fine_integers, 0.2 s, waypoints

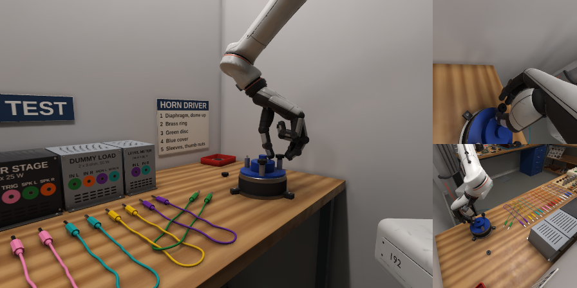R 260 -452 912, 1 1 -100, -100 -1 -1, 32, tips 21 40 177, 34 93 178, 9 93 178, -14 56 90, -30 55 81. Base. Camera 422 260 1038, 4 -99 -14, -100 -4 0
25990,-45215,91242,-22249,21988,78,3167,2108,3999,17675,3380,9316,17788,867,9275,17818,-1354,5579,8981,-3046,5519,8075,0,0,0

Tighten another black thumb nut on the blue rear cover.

25936,-45159,91327,-29638,10356,126,3115,2055,3943,17681,3377,9241,17793,865,9266,17822,-1416,5697,9344,-3013,5514,8466,3,6,5
